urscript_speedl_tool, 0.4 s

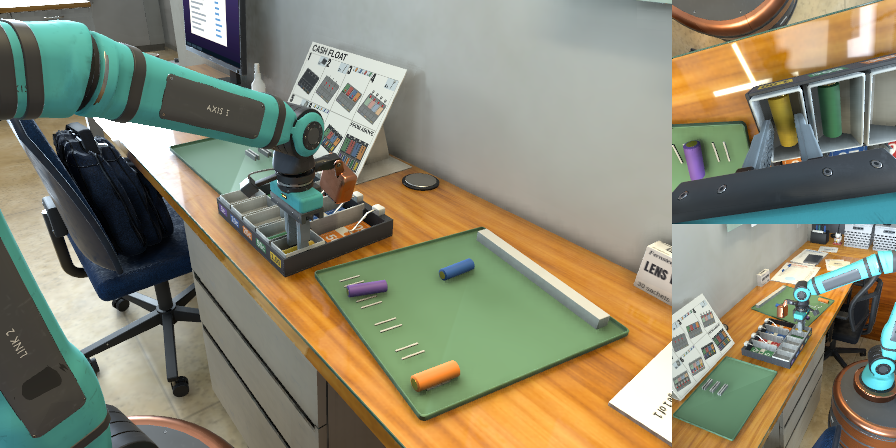R -72 518 823, 0 100 0, -57 0 82, 28. Camera 561, 0 50 87, 100 0 0

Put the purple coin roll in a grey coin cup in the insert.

speedl(in_tool([-0.025, -0.091, -0.085, 0.00, -0.01, 0.21]), a=5)
rq_move(191)
